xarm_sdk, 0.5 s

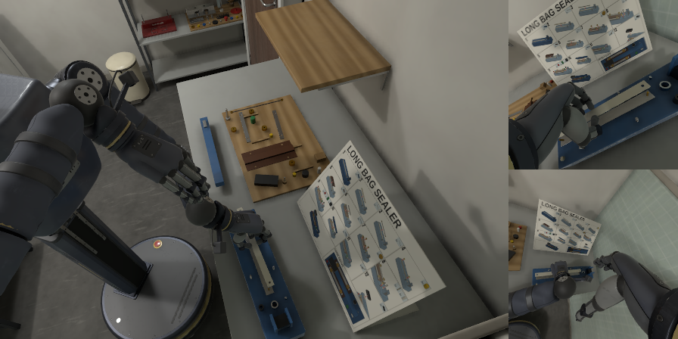R 440 28 439, 0 0 -100, 100 0 0, 96, tips 15 -12 123, 21 106 124, 4 106 125, -13 107 122, -28 104 102. L 562 68 104, 11 -14 -98, -81 -59 0, 6, tips 18 -31 107, 18 -60 108, 6 -45 63, -10 -42 56, -22 -42 51. Camera 728 -245 931, -24 55 -80, 95 30 -8
right.set_servo_cartesian([440.3, 28.5, 438.9, -180.0, 0.0, 90.0])
right.set_gripper_position(850)
right.move_thumb(14.9, -12.0, 123.1)
right.move_index(21.1, 105.6, 124.2)
right.move_middle(3.9, 106.3, 125.3)
right.move_ring(-12.5, 106.7, 121.6)
right.move_little(-28.1, 104.3, 102.2)
left.set_servo_cartesian([562.2, 67.8, 104.4, -179.9, -10.0, -53.7])
left.set_gripper_position(53)
left.move_thumb(18.2, -31.4, 107.1)
left.move_index(18.1, -59.8, 108.1)
left.move_middle(6.5, -44.9, 62.6)
left.move_ring(-10.1, -42.1, 56.1)
left.move_little(-22.1, -41.6, 50.8)

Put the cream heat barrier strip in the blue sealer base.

right.set_servo_cartesian([439.9, 29.3, 438.7, -180.0, 0.0, 90.0])
left.set_servo_cartesian([562.0, 58.3, 96.2, -179.9, -10.5, -53.7])
left.set_gripper_position(0)
left.move_thumb(17.2, -41.4, 101.1)
left.move_index(19.7, -50.6, 102.9)
left.move_middle(6.5, -44.9, 62.5)
left.move_ring(-10.1, -43.1, 56.1)
left.move_little(-21.8, -41.6, 50.7)
